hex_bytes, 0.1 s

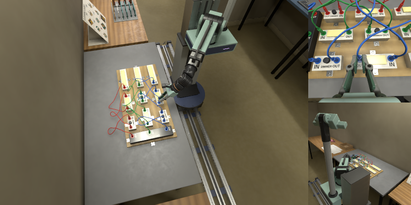R 50 1011 641, -66 74 -14, -22 0 98, 12. Base. Camera 1096, 0 86 52, 100 0 0

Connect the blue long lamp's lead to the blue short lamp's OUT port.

7F37FF80E800800800FFF800800800
